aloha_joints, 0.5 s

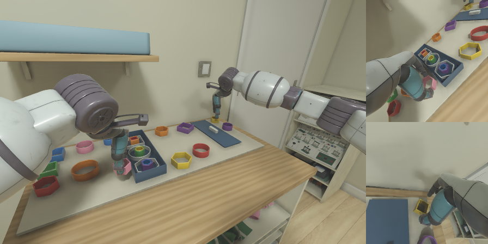R joints 125 44 -80 70 57 -77 54, 985 -407 949, 0 0 -100, 88 -47 0, 44, tips 21 14 153, 21 102 154, 8 55 93. L joints 120 58 -71 123 67 -80 50, 695 171 970, 0 0 -100, -97 26 0, 24, tips 21 -26 153, 22 -88 154, 9 -54 83. Torso joints 291. Base. Camera 253 195 1288, 81 -42 -40, -45 -89 4
[2.101, 1.005, -1.238, 2.154, 1.174, -1.395, 0.875, 0.20, 0.021, -0.026, 0.153, 0.022, -0.088, 0.154, 0.009, -0.054, 0.083, 2.188, 0.776, -1.393, 1.216, 0.989, -1.346, 0.942, 0.37, 0.021, 0.014, 0.153, 0.021, 0.102, 0.154, 0.008, 0.055, 0.093, 0.291, 0.000, 0.000, 0.000]

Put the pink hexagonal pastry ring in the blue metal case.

[2.108, 0.857, -1.257, 2.052, 1.199, -1.343, 0.753, 0.08, 0.022, -0.037, 0.151, 0.023, -0.077, 0.153, 0.009, -0.056, 0.078, 2.188, 0.776, -1.393, 1.218, 0.988, -1.347, 0.943, 0.37, 0.021, 0.014, 0.153, 0.021, 0.101, 0.154, 0.009, 0.054, 0.092, 0.291, 0.000, 0.000, 0.000]
